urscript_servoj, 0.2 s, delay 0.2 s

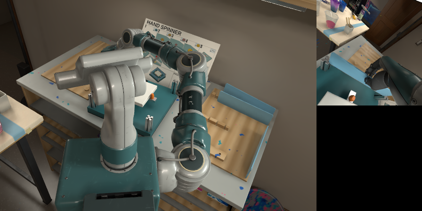R joints 101 16 -109 56 125 -46 -28, 705 45 1007, 4 4 -100, 53 84 6, 0, tips 15 38 124, 24 52 125, 6 52 125, -10 43 56, -22 42 51. Torso joints 670. Base. Camera -275 -7 1708, 72 -14 -68, -11 -99 9
servoj([1.7705, 0.2729, -1.9024, 0.9841, 2.1837, -0.7976, -0.4892])
rq_move(255)
set_thumb([0.015, 0.038, 0.124])
set_index([0.024, 0.052, 0.125])
set_middle([0.006, 0.052, 0.125])
set_ring([-0.010, 0.043, 0.056])
set_little([-0.022, 0.042, 0.051])
set_torso([0.670])
set_base([0.000, 0.000, 0.0000])

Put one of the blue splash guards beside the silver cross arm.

servoj([1.7166, 0.2742, -1.9097, 0.9892, 2.1636, -0.7485, -0.5020])
set_thumb([0.016, 0.051, 0.119])
set_index([0.021, 0.044, 0.123])
set_middle([0.006, 0.046, 0.122])
set_little([-0.021, 0.041, 0.051])
